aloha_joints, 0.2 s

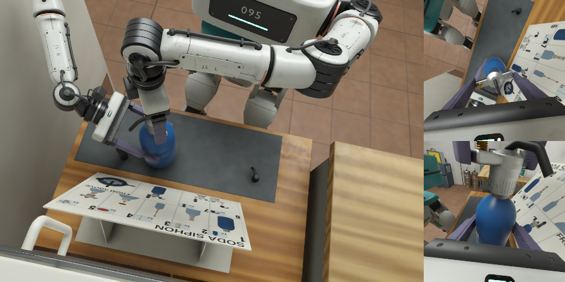R joints 75 60 -96 95 -24 54 -97, 433 -105 106, -8 92 -38, 100 8 0, 92. L joints 114 -11 -93 61 114 -95 23, 433 -117 247, 1 0 -100, 76 65 0, 108. Torso joints 306. Base. Camera 719 73 931, -38 -6 -92, -37 92 10
[1.996, -0.191, -1.619, 1.064, 1.995, -1.656, 0.401, 0.85, 1.313, 1.047, -1.684, 1.666, -0.418, 0.937, -1.695, 0.72, 0.306, 0.000, 0.000, 0.000]

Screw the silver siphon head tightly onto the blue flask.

[1.965, -0.186, -1.574, 1.070, 1.949, -1.687, -0.021, 0.77, 1.312, 1.047, -1.684, 1.661, -0.416, 0.943, -1.696, 0.68, 0.306, 0.000, 0.000, 0.000]
